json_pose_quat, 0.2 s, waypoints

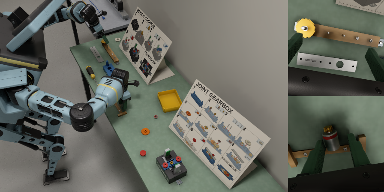R 538 -261 27, -1 -1 -100, 27 -96 1, 40. L 547 250 121, 35 3 -93, 16 -99 2, 110. Base. Camera 358 -1254 1184, 20 65 -74, 96 -29 0
{"right": {"position": [0.538, -0.261, 0.027], "rotation": [0.007, 0.991, 0.135, -0.005], "gripper": 0.040}, "left": {"position": [0.547, 0.250, 0.121], "rotation": [0.003, -0.980, -0.079, -0.181], "gripper": 0.110}, "base": [0.000, 0.000, 0.000]}

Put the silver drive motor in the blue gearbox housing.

{"right": {"position": [0.538, -0.261, 0.018]}, "left": {"position": [0.548, 0.250, 0.121]}}
